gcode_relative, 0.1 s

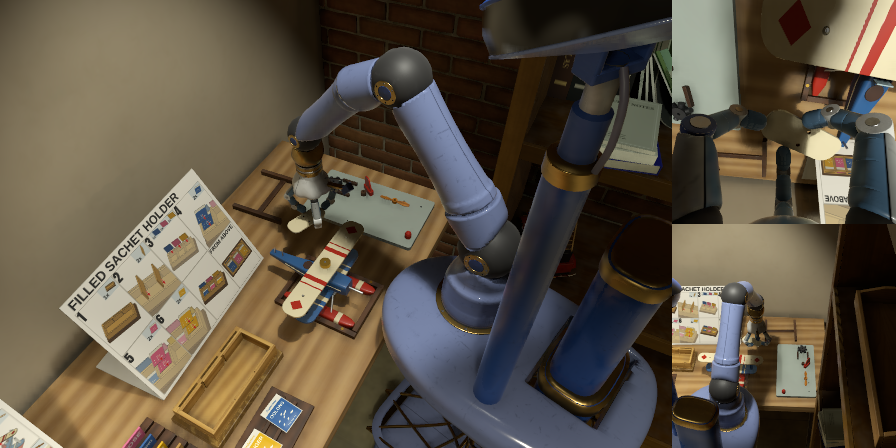R 499 16 134, 0 -1 -100, 14 99 -1, 44, tips 0 -29 132, 27 14 132, -27 15 133. Base. Camera -171 614 1075, 48 -48 -74, -74 -67 -5

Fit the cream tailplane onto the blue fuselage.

G91 G1 X3.8 Y23.8 Z-0.7 A-0.1 B0.0 C5.6 S29.9
